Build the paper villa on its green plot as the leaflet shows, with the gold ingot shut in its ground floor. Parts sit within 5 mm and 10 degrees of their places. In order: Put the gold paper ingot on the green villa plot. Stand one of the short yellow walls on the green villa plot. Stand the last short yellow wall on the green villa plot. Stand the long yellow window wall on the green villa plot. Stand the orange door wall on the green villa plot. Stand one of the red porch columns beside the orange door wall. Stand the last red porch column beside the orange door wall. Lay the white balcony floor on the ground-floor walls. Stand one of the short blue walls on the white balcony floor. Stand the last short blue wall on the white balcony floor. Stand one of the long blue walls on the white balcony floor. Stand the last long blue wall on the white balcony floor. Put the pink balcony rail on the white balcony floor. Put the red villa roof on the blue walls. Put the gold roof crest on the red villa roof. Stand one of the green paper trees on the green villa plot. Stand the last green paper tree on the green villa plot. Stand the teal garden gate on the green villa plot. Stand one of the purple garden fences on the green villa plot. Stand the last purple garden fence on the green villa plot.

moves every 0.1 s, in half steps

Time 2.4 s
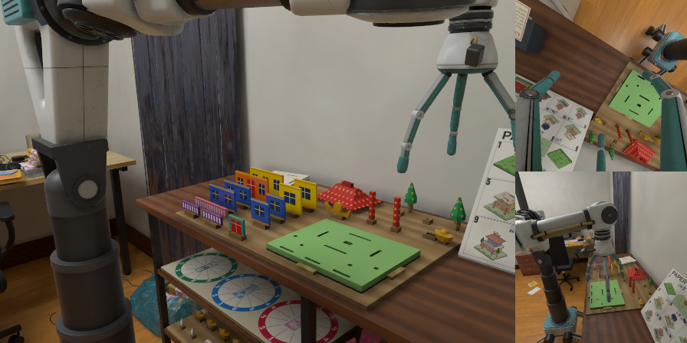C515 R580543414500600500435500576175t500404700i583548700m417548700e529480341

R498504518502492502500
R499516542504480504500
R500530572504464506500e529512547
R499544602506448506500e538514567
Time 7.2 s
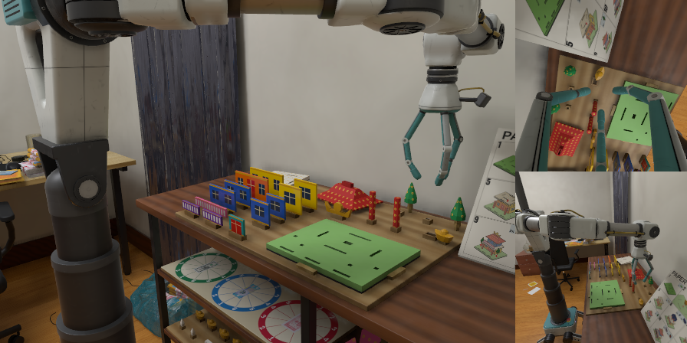C515 R596567469499600500409499458050t500470700i528516700m472516700e546478396

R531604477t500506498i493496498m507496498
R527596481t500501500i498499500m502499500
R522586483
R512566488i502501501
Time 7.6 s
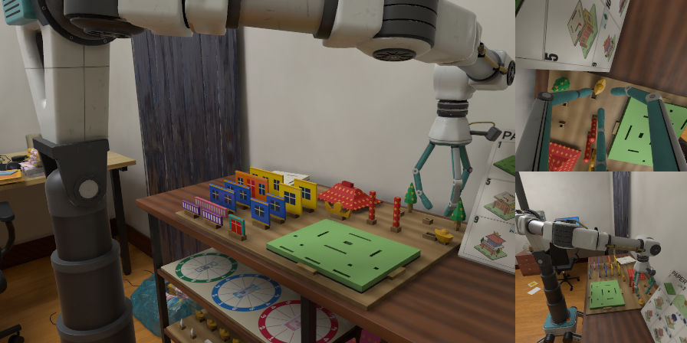C515 R601584466499600500409499458045t500471700i525515700m475514700e545487399

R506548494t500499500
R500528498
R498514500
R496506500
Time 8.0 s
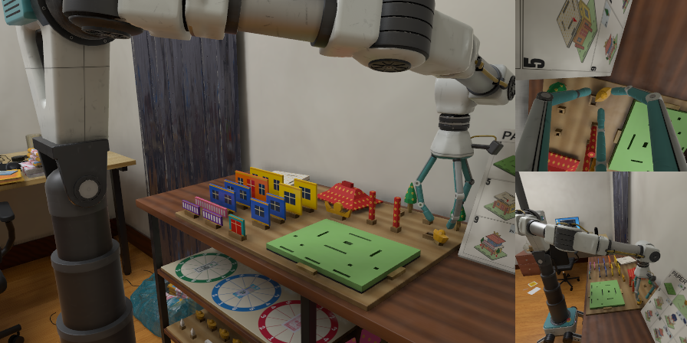C515 R602589466500600500409500458046t500471700i525515700m475515700e545491401

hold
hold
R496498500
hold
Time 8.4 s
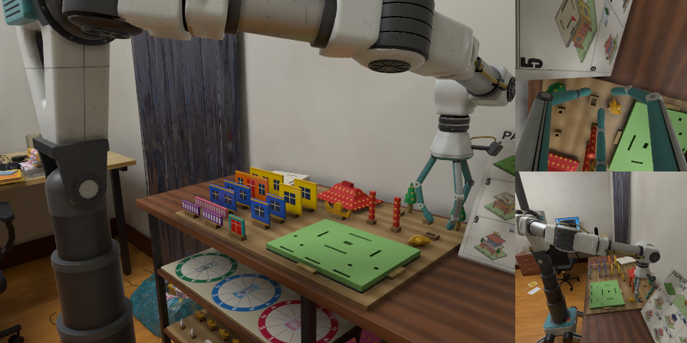C515 R602590466500600500409500458046t500471700i525515700m475515700e545491401

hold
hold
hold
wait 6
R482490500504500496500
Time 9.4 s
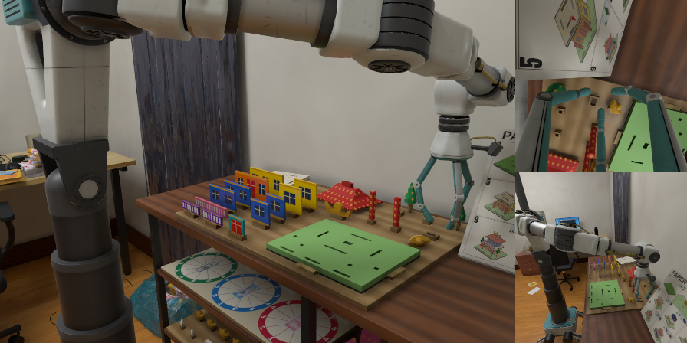C515 R602590466500600500409500458046t500471700i525515700m475515700e545491401

R466482497508500490500
R444472493516500482500
R426470488523500479500e497468380
R424488490523500479500
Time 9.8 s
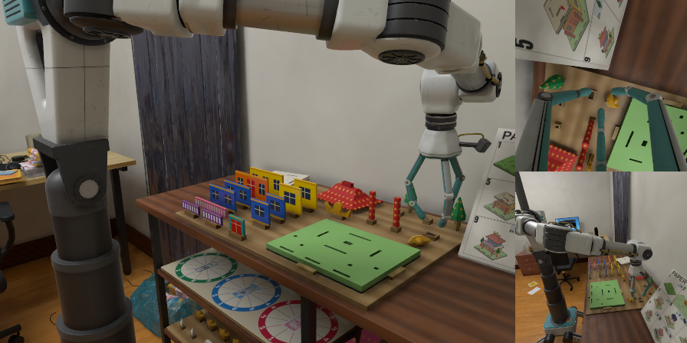C515 R596587465508599507410510458046t500471700i525515700m475515700e545487387

R430510492521500481500
R452526499514500488500
R472528499
R488520502
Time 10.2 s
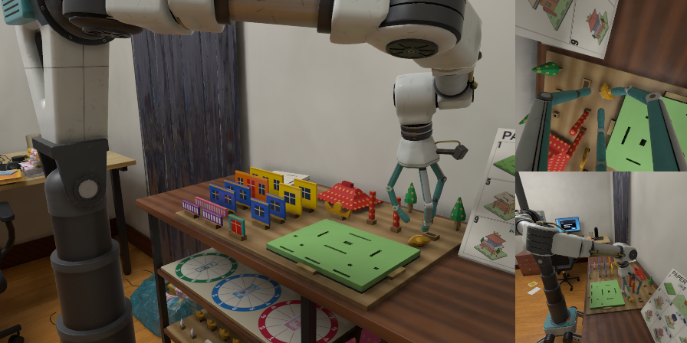C515 R587589465517597516411522460046t500471700i525515700m475515700e544486376

R494514500
R496506500
R496502500
hold
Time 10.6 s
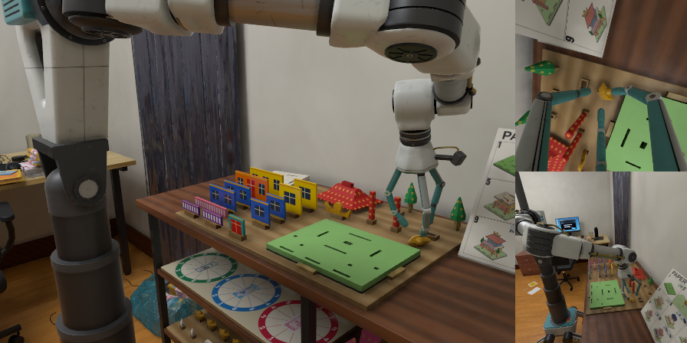C515 R587592465516597517411522460046t500471700i525515700m475515700e543487376

hold
hold
R496514500500500498500
R496532500
R496544500
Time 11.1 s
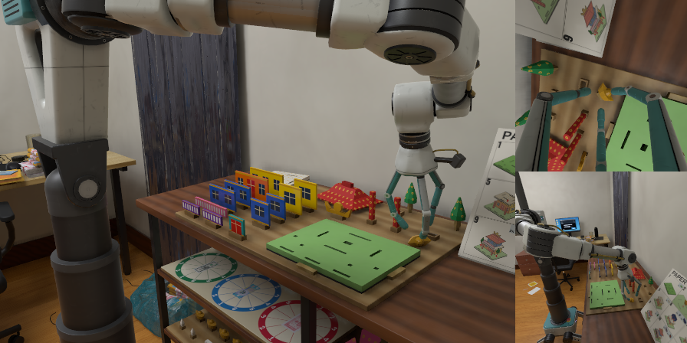C515 R587594465517597517411522460046t500471700i525515700m475515700e543488377

R498542500
R498526500
hold
hold
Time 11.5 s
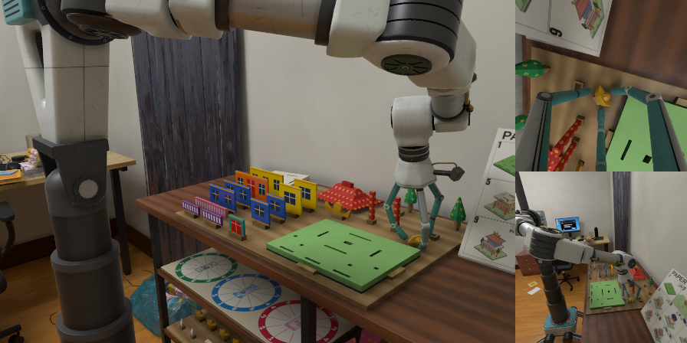C515 R587600465517597517411522460046t500471700i525515700m475515700e543491378

Rt500503500i497498500m503498500
Rt500505500i495497500m505497500
Rt500505500
Rt500505500i495497500m505497500
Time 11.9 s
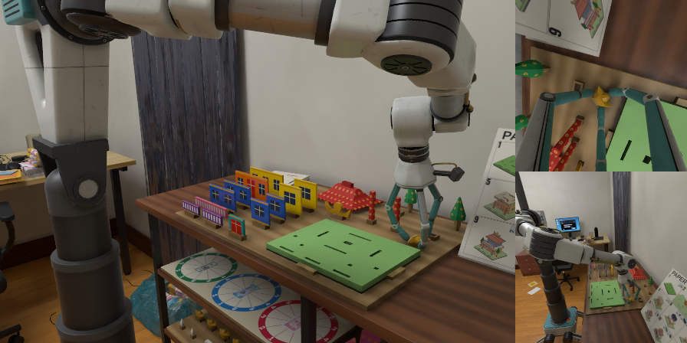C515 R587600465517597517411523460035t500476700i521512700m479512700e543491378

Rt500505500i495497500m505497500
Rt500505500i495497500m505497500
Rt500503499i496498498m505498498
Rt500504498i494497497m506497497
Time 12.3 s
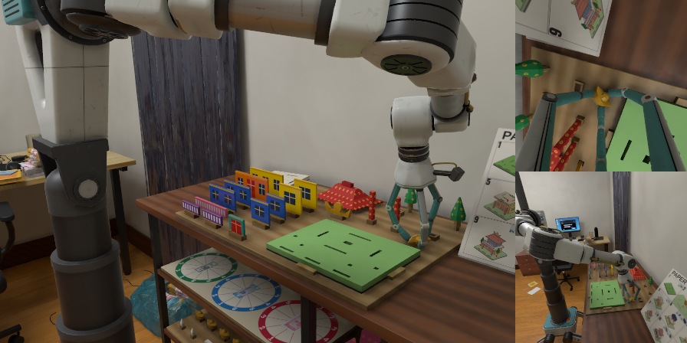C515 R587600465517597517411523460032t500478700i519511700m481511700e543491378

hold
hold
R496498502i495497499
hold
hold
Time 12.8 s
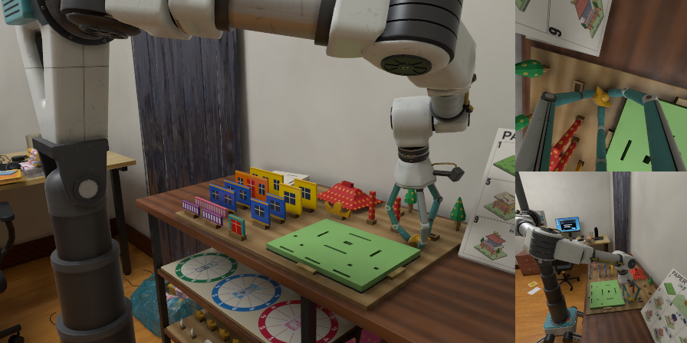C515 R587600465517597517411523460031t500478699i519511699m481511699e543491378

hold
R498480500
R498462500502504500500
R498440498508514502500
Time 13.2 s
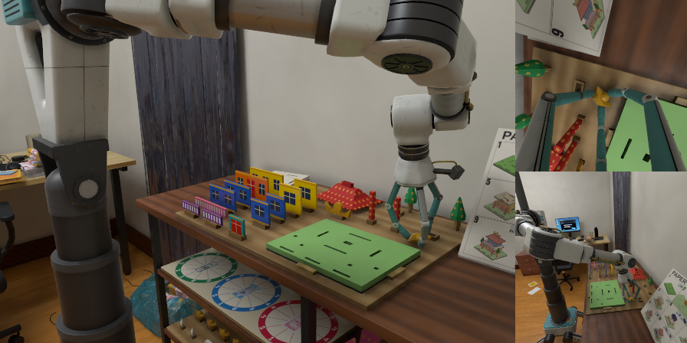C515 R587598465517597517411523460031t500478699i519511699m481511699e543490378

R496428496514528506500
R496420496520536509500
R494420494522542511500
R490430492524542513500
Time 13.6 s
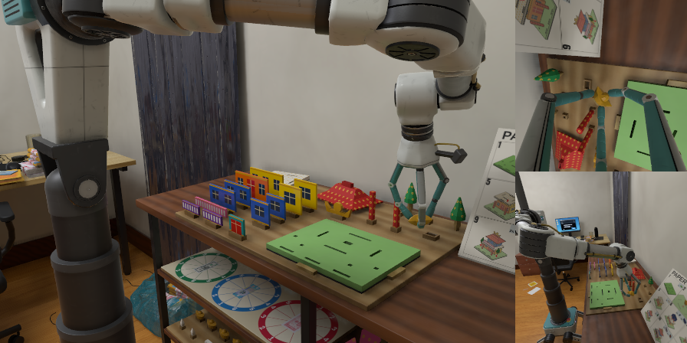C515 R587586465517596523405522479031t500478699i519511699m481511699e542486370

R486444486524542515500
R482456482524542515500e482484441
R479468477524542517500
R475476475524540517500
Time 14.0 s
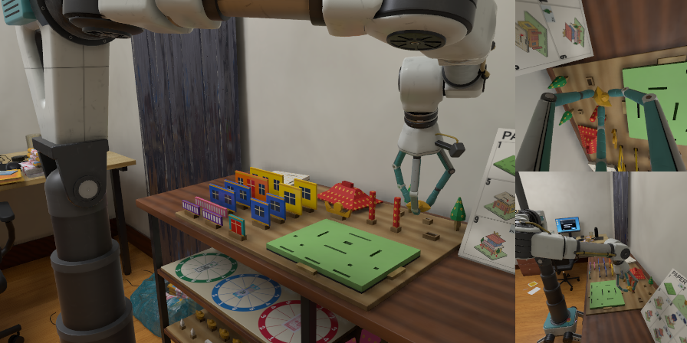C515 R585578463516593532401515505031t500478699i519511699m481511699e539483361

R473484471522540519500
R471490469522540519500
R469494467522540519500
R469496467523540521500
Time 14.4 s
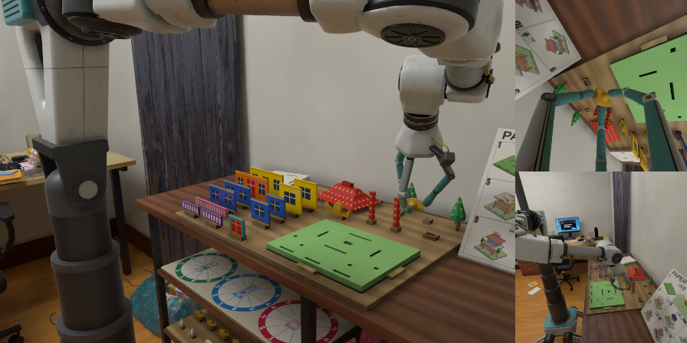C515 R581576458515590540404503529031t500478699i519511699m481511699e535483352

R469496467523540521500
R469498465521538523500
R467498467521538523500
R467498467521538525500
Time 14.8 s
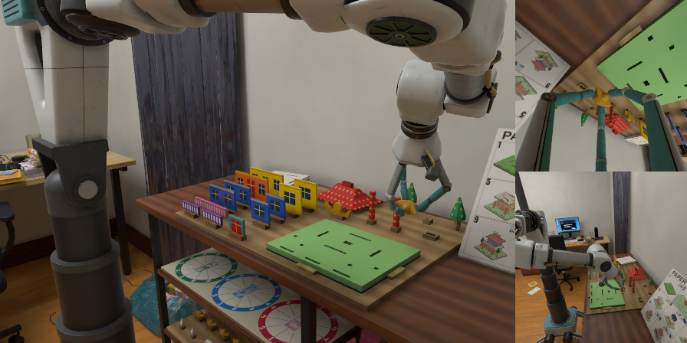C515 R576576453514587548414486549031t500478699i519511699m481511699e530483342

R467498467521538525500
R467498467521536525500
R467498467521536525500
R469498467523536527500i494497498m505496499
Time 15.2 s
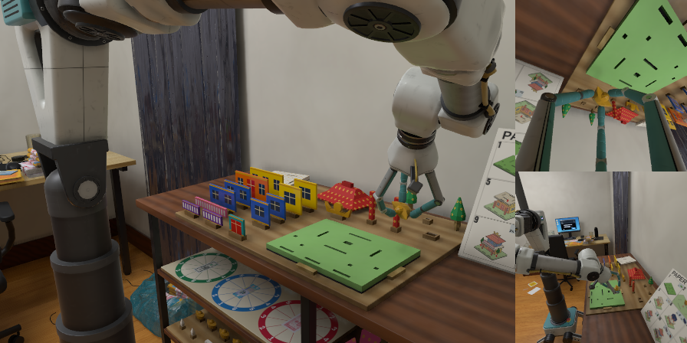C515 R571576448513582556429468563031t500478699i519511699m481511699e524482334

R469498467523536529500
R469498467521534529500
R467498469521532529500
R467498469521532531500
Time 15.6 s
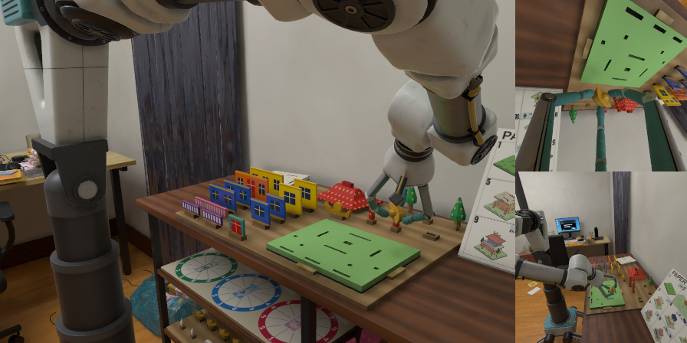C515 R566575443512577563450450570031t500478699i518511699m480511700e518480328

R467498469521532531500
R467498469521532533500
R469498467521532533500
R469498467521532533500
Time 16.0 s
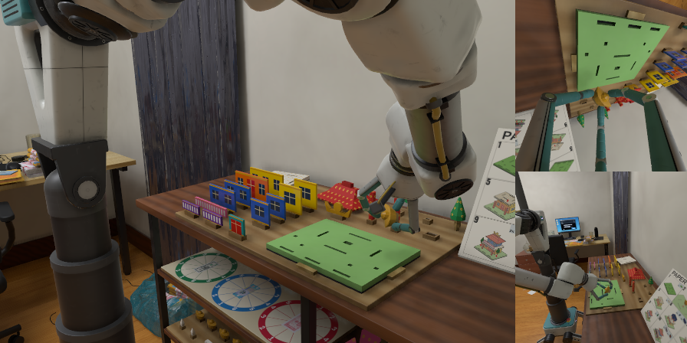C515 R561575438511571570474434570031t500478699i518511699m480511700e512477322

R469496467521532533500
R469496469521530535500
R471496469521530535500
R469496469521528537500e461508473
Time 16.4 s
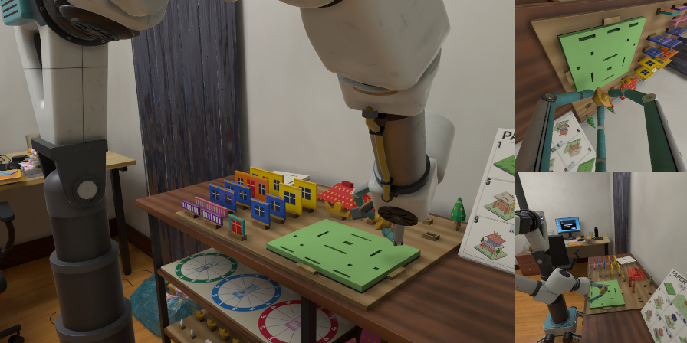C515 R556575433510564576499423564031t500478699i518511699m480511700e506476318

R469496469519528537500e459508473
R469498469519526537500e463508477
R471498469519526537500i495497499m506498498e470498481
R471502469521524539500e480490487
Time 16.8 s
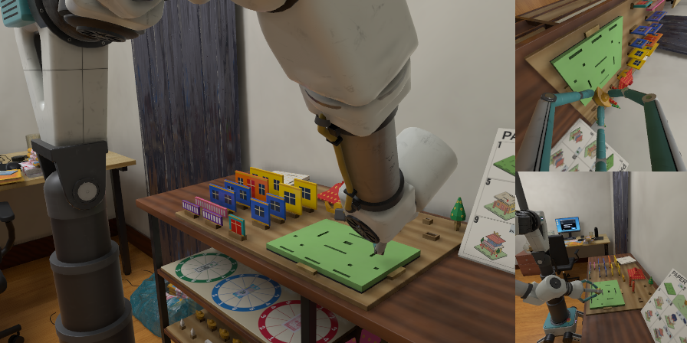C515 R552575428510557582525419553031t500478699i518511699m481511700e500477313

R471504469521524539500e488484494
R473512471519522541500e502484502
R475514473519522541500e510486506
R479522475519522541500e524490517
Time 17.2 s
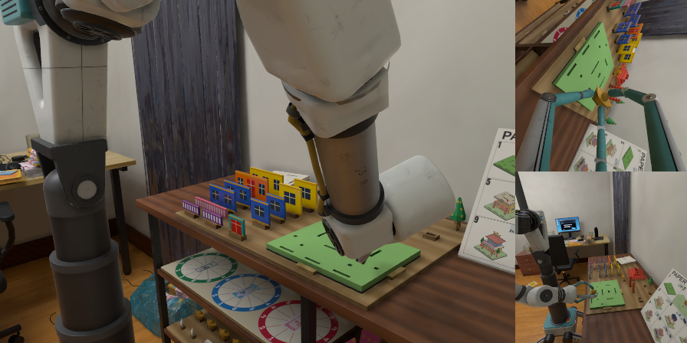C515 R547576423508549587550423539031t500478699i519511699m481511699e499474313

R481528479519520541500e531498521
R482538482519520541500e541508527
R484548488519518543500e551524533
R490560490517518542500e561538542
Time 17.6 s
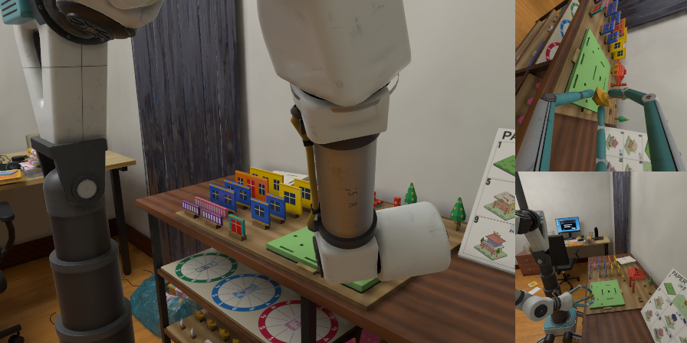C515 R544581420508541591571434524031t500478699i519511699m481511699e504475316

R494568496517516540500
R496564498515514536500
R496550500513510530500
R498532500
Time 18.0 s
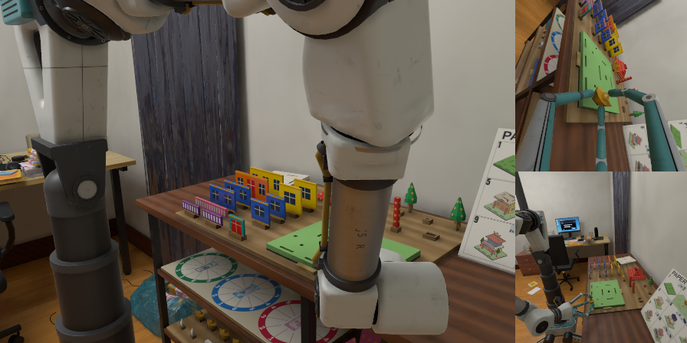C515 R544591419507534594585449512031t500478699i519511699m481511699e513482324

R498518500504504508500
R498508502
hold
R496500502
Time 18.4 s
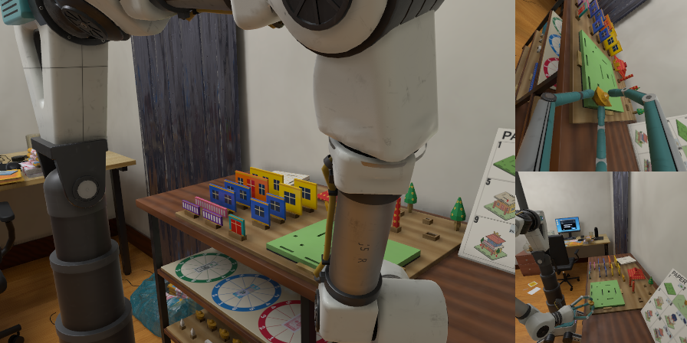C515 R544594419507532594587452510031t500478699i519511699m481511699e515484326

hold
hold
Rm505496499
hold
hold
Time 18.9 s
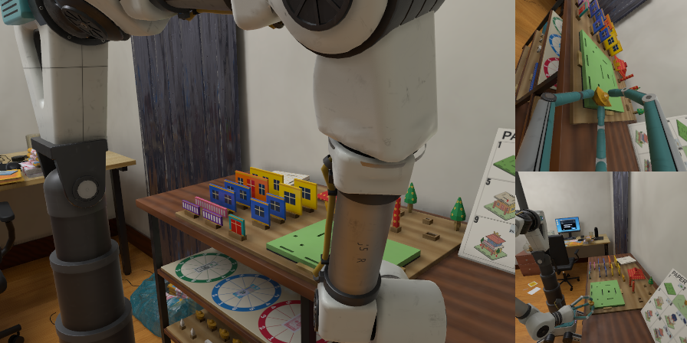C515 R544594420507533594587452510031t500478699i519511699m481511700e515485326

R498498502494500506500
R498500502490500512500
R498500502488500512500
R498502500490500510500
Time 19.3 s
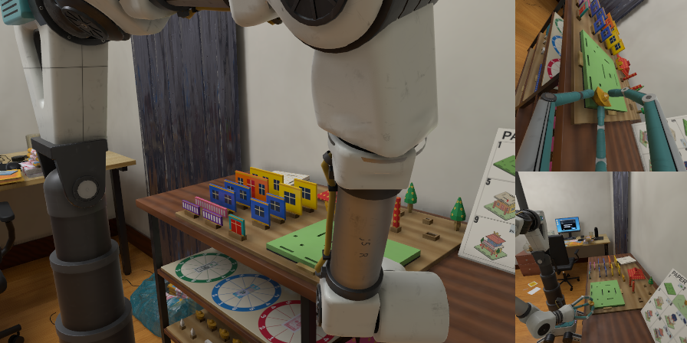C515 R544595420505537593589457512031t500478699i519511699m481511700e514483325

R498504500
R496504500t500502500i496498499m505498499
Rt500501500i499499500m502499500
Rt500499500i501500500m499500500
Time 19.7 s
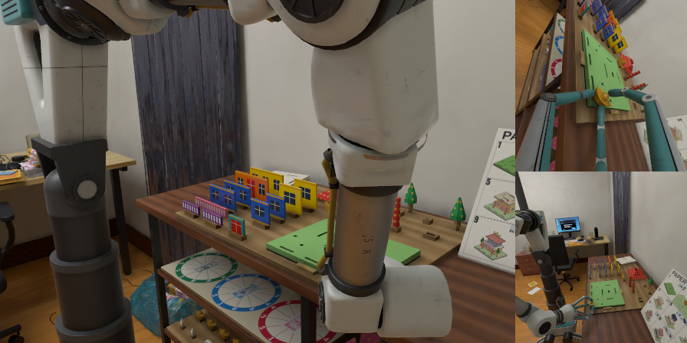C515 R544596419505539592590459513032t500477699i519511700m481511700e514483325

Rt500499500i501501500m498500500
Rt500498500i501501500m498501500
Rt500497500i502501500m498502500
Rt500494500i505503500m494504500
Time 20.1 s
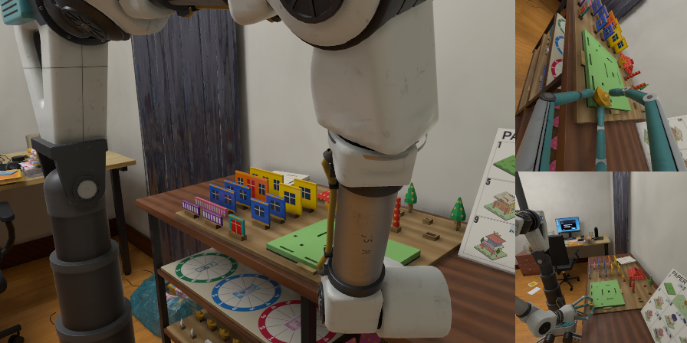C515 R544596419505539592590459513036t500475699i521512700m479512700e514483325

Ri505503500
Rt500496500
Ri502501500
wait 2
R498496500
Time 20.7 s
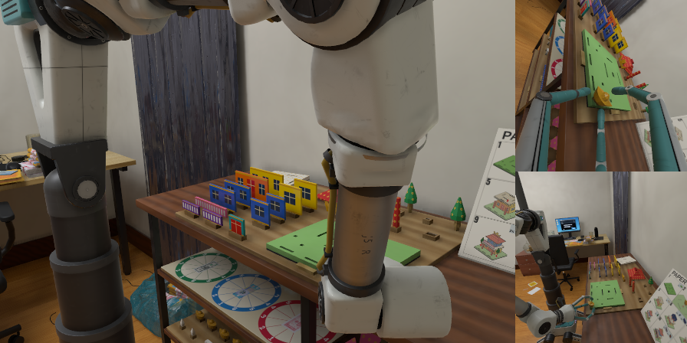C515 R544596419505539592590459513048t500470699i527515700m473515700e514483325

R498494492
R496490484
R497486476
R495486472
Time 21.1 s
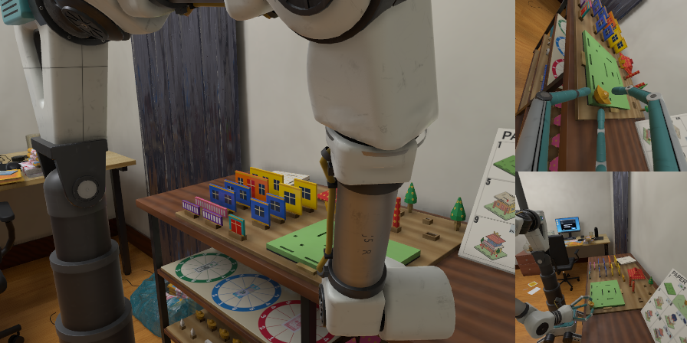C515 R543595417505539592590459513048t500470699i527515700m473515700e513482324

R497486472
R497486474
hold
R496492492
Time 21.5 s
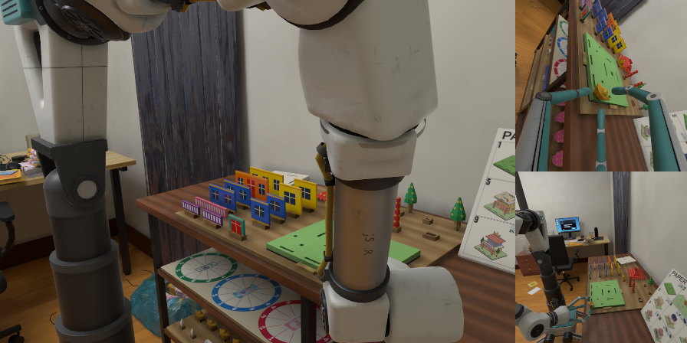C515 R543593413505539592590459513048t500470699i527515700m473515700e511480322

hold
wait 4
R500500502
hold
hold
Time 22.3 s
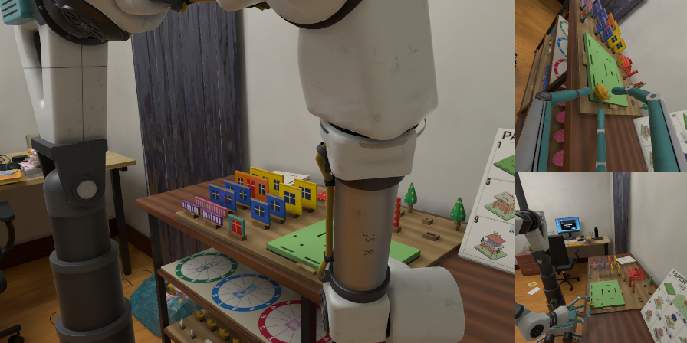C515 R543593413505539592590459513048t500470699i527515700m473515700e511480322

hold
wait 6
R498484506486494490500
R498472512471488477500i499499499m501499499
R497454520455480467500t500504499i493496498m507496498
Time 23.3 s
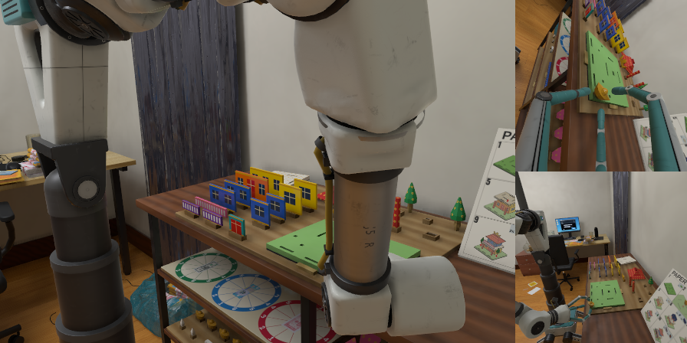C515 R544592413504545589588456518048t500470699i526515700m474515700e509477320

R495448524445472461500t500501500i499499500m501500500e461432475
R499448524445470463500t500503499i496498499m505498499
R501452522449470467500t500499501i503502501m497502501
R503458522455472471500e519442521
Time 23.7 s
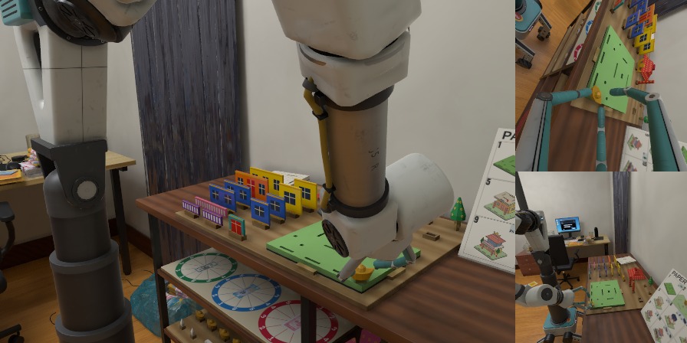C515 R543586416503569572573449545040t500472699i523513699m478513699e504466317

R502462518461472477500e531444531
R502466518466474481500e539446541
R500470516468474485500e543440547
R498472518468474485500e547438557
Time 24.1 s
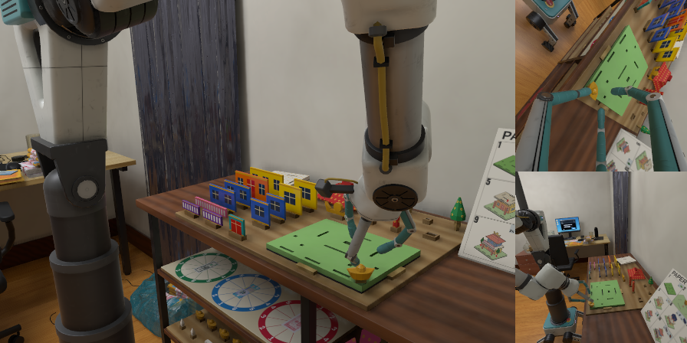C515 R544581417503582557559453565045t500471700i525515699m475515700e510456323

R498470518466472485500e552430573
R499470520462470487500e556426585
R499470524460466487500e557426602
R499476526454460489500e561426622
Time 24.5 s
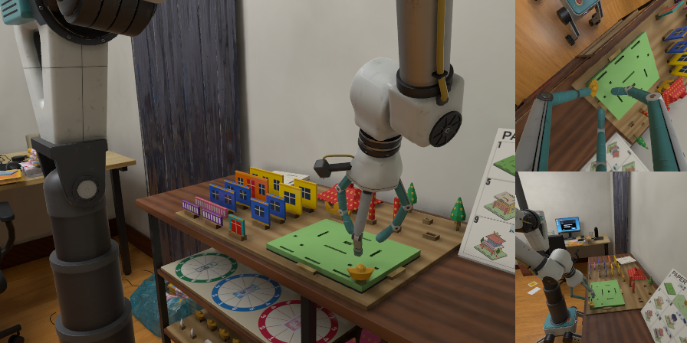C515 R544577419502592539543464583045t500471700i525515699m475515700e519442337

R499484528448454489500e566430654
R499510528446452493500e571450678
R497536528450454495500e569480684
R495550522462464499500e556508648
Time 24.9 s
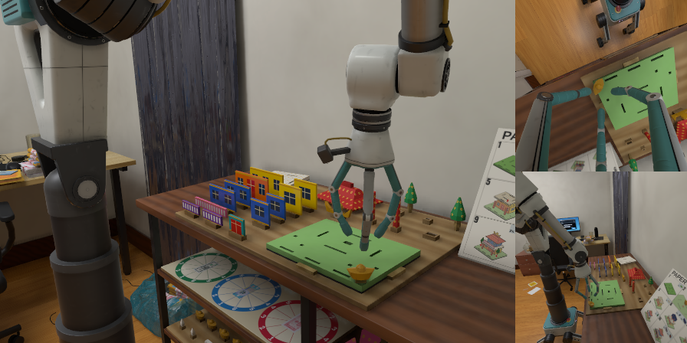C515 R544578421501599511518489598046t500471700i525515699m475515700e530431367

R494546512476476499500e539524599
R494532504488488500500
R494518498
R498508500
